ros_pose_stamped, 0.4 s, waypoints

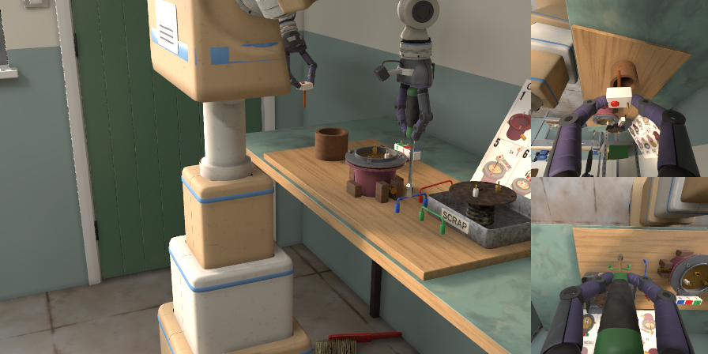R 279 -354 238, 1 0 -100, 1 100 0, 16, tips 0 -16 145, 0 17 146. L 331 270 218, 13 -46 -88, 97 26 0, 31, tips 0 24 146, 0 -23 146. Base. Camera -442 -1405 591, 34 88 -34, 93 -37 -1
right_pose: {position: {x: 0.2793, y: -0.3535, z: 0.2380}, orientation: {x: 0.007, y: 1.000, z: -0.001, w: 0.005}}
right_gripper: {position: 0.0161}
right_thumb: {thumb_x: 0.0000, thumb_y: -0.0158, thumb_z: 0.1451}
right_index: {index_x: 0.0000, index_y: 0.0170, index_z: 0.1456}
left_pose: {position: {x: 0.3313, y: 0.2695, z: 0.2182}, orientation: {x: 0.590, y: 0.769, z: -0.151, w: 0.197}}
left_gripper: {position: 0.0306}
left_thumb: {thumb_x: 0.0000, thumb_y: 0.0240, thumb_z: 0.1456}
left_index: {index_x: 0.0000, index_y: -0.0232, index_z: 0.1464}
base: {forward: 0.0000, left: 0.0000, turn_left: 0.000}

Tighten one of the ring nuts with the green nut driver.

right_pose: {position: {x: 0.2806, y: -0.3188, z: 0.2775}, orientation: {x: -0.231, y: 0.973, z: -0.006, w: 0.001}}
right_gripper: {position: 0.0012}
right_thumb: {thumb_x: 0.0000, thumb_y: 0.0082, thumb_z: 0.1333}
right_index: {index_x: 0.0000, index_y: -0.0181, index_z: 0.1270}
left_pose: {position: {x: 0.3318, y: 0.2699, z: 0.2183}, orientation: {x: 0.596, y: 0.764, z: -0.151, w: 0.197}}
left_gripper: {position: 0.0157}
left_thumb: {thumb_x: 0.0000, thumb_y: 0.0132, thumb_z: 0.1419}
left_index: {index_x: 0.0000, index_y: -0.0071, index_z: 0.1408}
base: {forward: 0.0000, left: -0.0007, turn_left: 0.000}
